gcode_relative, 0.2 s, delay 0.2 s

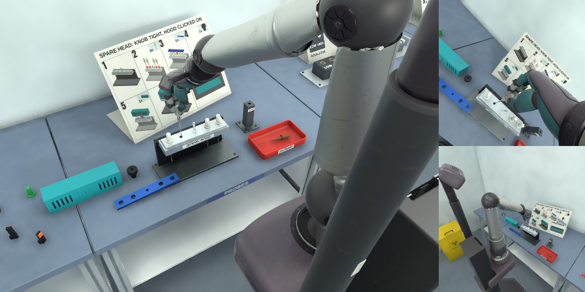R 498 123 1089, 3 0 -100, 97 23 3, 3, tips 15 38 124, 24 54 126, 6 56 125, -10 43 56, -22 42 51. Base. Camera -160 380 1657, 61 -35 -71, -49 -87 1

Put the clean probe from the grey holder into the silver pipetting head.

G91 G1 X-0.4 Y1.2 Z-19.1 A0.0 B0.0 C0.0 S0.0
